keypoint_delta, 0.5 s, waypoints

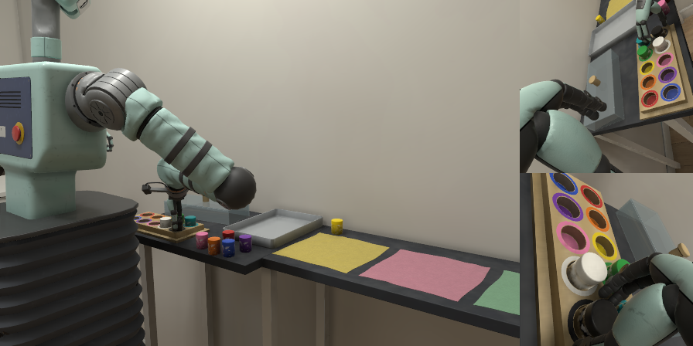R -248 387 1331, 0 100 0, -11 0 99, 45, tips 13 10 105, 18 68 105, 3 68 106. L -540 196 1549, 0 100 0, -99 0 10, 81, tips 13 10 103, 18 -89 104, 3 -90 105. Base. Camera 429, 0 18 98, 100 2 0

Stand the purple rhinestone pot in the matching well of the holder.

R501479500499499503500499495t500500500i500500500m500501500 L500500500
